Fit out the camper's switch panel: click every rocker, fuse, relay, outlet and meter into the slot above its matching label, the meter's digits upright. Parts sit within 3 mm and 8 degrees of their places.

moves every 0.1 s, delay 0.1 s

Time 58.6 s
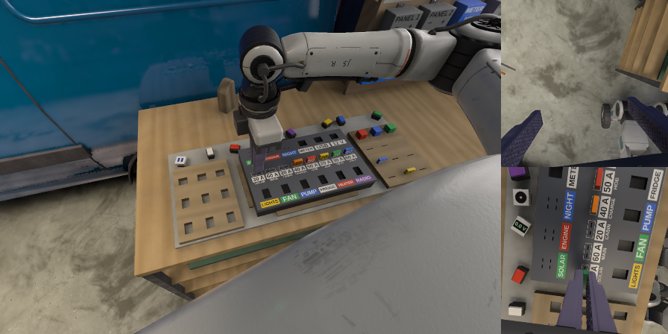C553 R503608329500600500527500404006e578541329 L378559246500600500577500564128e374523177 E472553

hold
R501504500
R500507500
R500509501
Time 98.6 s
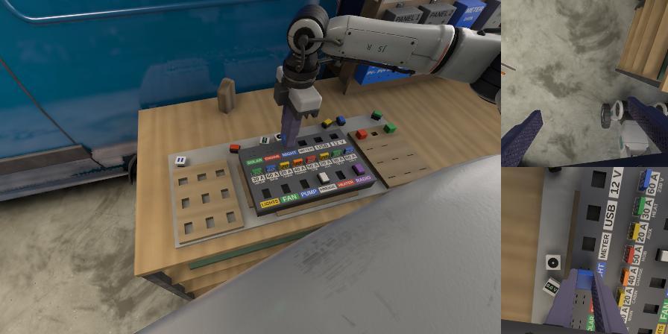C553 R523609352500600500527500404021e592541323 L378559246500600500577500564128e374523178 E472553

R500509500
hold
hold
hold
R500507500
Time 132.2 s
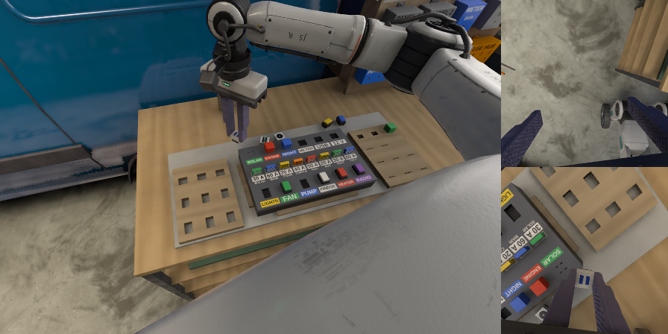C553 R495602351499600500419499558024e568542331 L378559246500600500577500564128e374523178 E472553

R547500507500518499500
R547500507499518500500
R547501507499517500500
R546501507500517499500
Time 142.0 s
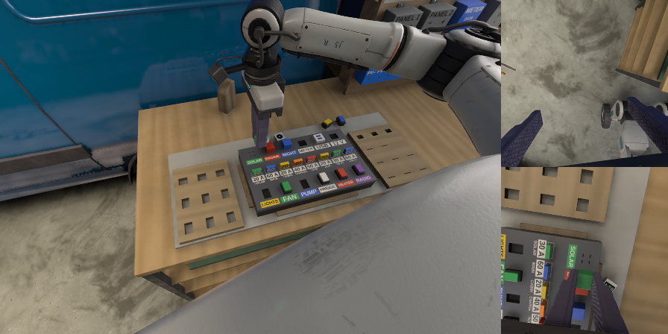C553 R501605346501600500473500596021e574544330 L378559246500600500577500564128e374523178 E472553

R494511498e497506500
hold
hold
hold
R500503501
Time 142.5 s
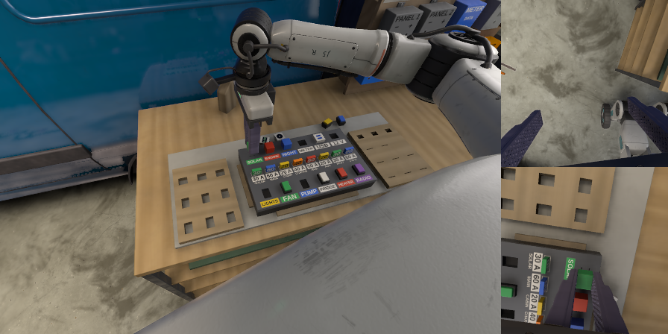C553 R500607345500600500473500596021e573545330 L378559246500600500577500564128e374523178 E472553

R500507501
R500509500
R500509499
R500506499
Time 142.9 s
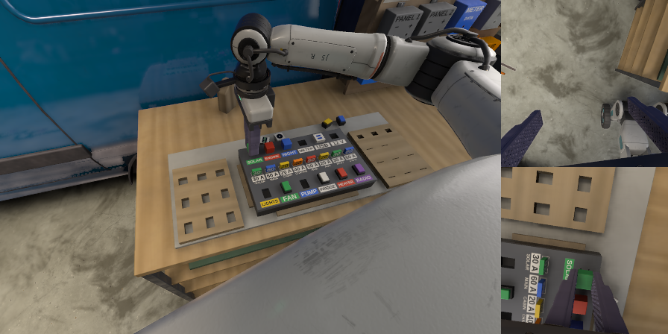C553 R500610345500600499473501596021e573547330 L378559246500600500577500564128e374523178 E472553

R500504500
hold
hold
R500507500
R500510500
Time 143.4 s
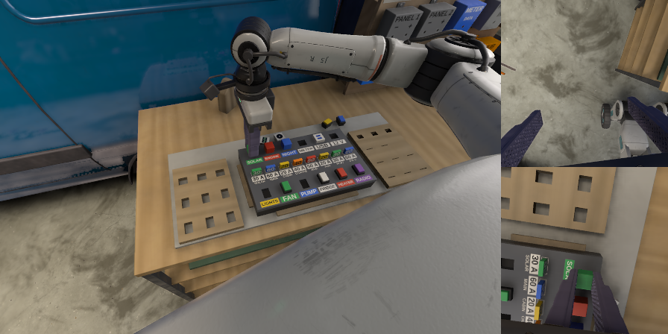C553 R499610346500600500473500596021e573547330 L378559246500600500577500564128e374523178 E472553

R500516500
R500522500
R500522500
hold
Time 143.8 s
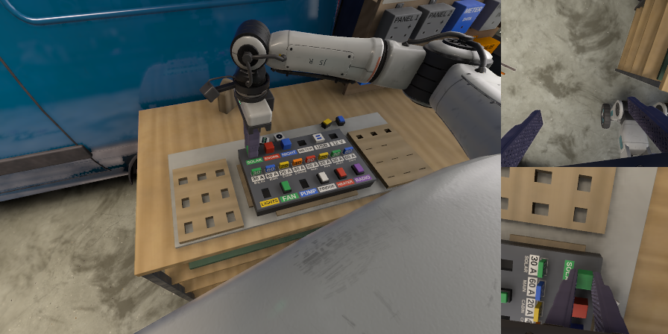C553 R499612346500600501473499596021e572548330 L378559246500600500577500564128e374524178 E472553

hold
R500508500
R500500500
R500499500
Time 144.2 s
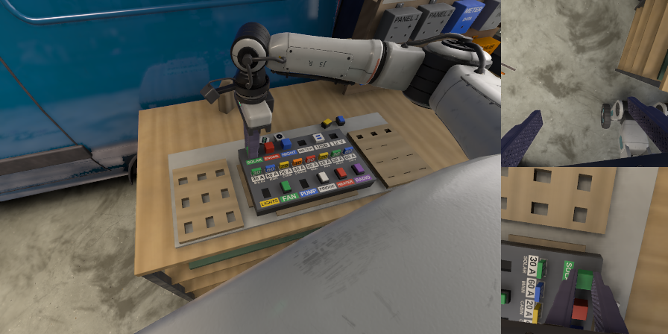C553 R499612346500600500473500596021e573547330 L378559246500600500577500564128e374523178 E472553

R500498500
hold
hold
R500498500500500500513
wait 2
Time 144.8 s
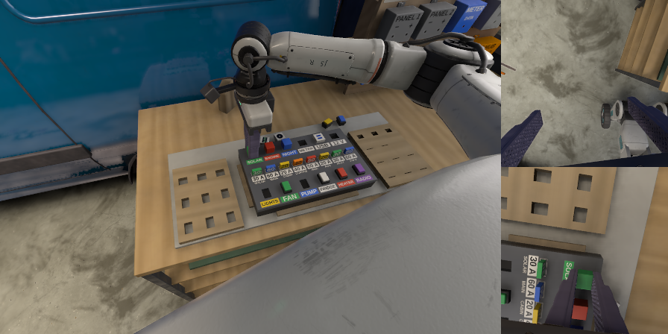C553 R499612345500600500473500596021e573547329 L378559246500600500577500564128e374523178 E472553

hold
hold
hold
R500499500
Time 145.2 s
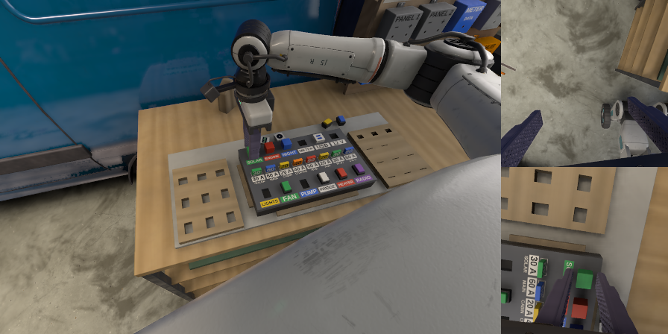C553 R499611345500600500473500596034e573547329 L378559246500600500577500564128e374523178 E472553

R500488501
R503477503
R514478513500498500500
R526484525500495500500
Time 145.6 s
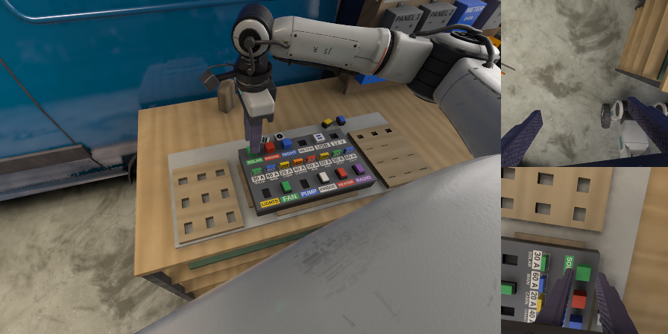C553 R502604348500600500471500596034e575544330 L378559246500600500577500564128e374523178 E472553

R533492532499494500500
R534499534500494500500
R530510530500495500500
R524520524500496500500
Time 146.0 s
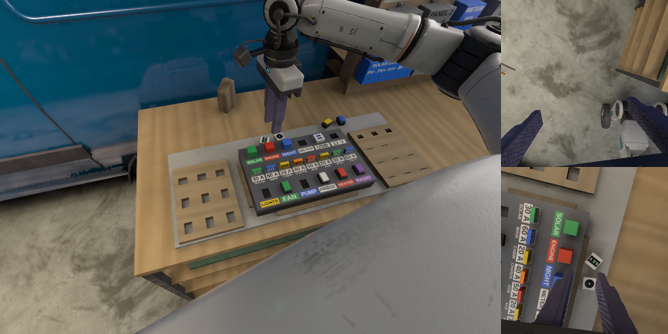C553 R516603362500600499463500593034e582543327 L378559246500600500577500564128e374523178 E472553

R514523514
R505521505
R501512500
R500504500
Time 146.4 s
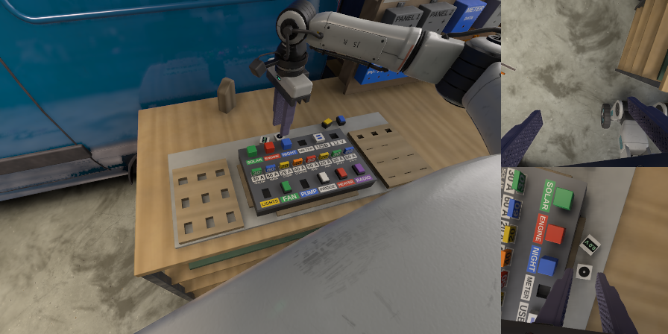C553 R520612366500600499461500592034e584545326 L378559246500600500577500564128e374523178 E472553

hold
hold
R500511499
R500520499
R500519500
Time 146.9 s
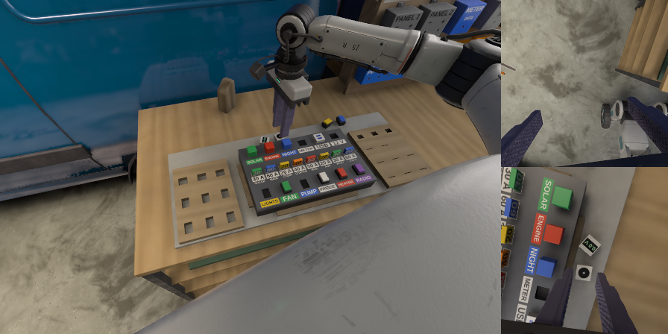C553 R520615366500600500462500592034e584547326 L378559246500600500577500564128e374523178 E472553

R500511501
R500505500
hold
hold
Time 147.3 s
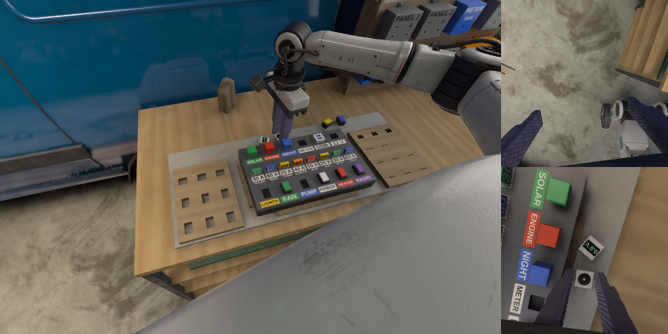C553 R520620366500600500462500592034e584548326 L378559246500600500577500564128e374523178 E472553

R500500500500500500466
hold
hold
hold
hold
